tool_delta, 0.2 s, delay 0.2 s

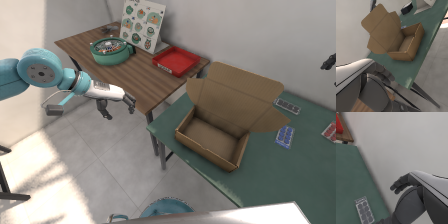R 588 284 387, 0 100 2, 25 -2 97, 78, tips 15 0 124, 21 93 126, 4 94 125. L -165 358 266, 1 100 -2, -92 0 -39, 57, tips 15 -11 125, 21 -83 126, 4 -83 125. Base. Camera 512, 0 80 60, 100 0 0

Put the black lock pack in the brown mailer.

R464515594503499532500t500500500i500500500m500500500 L500500500500500500499i500500500m500500500 B500500500
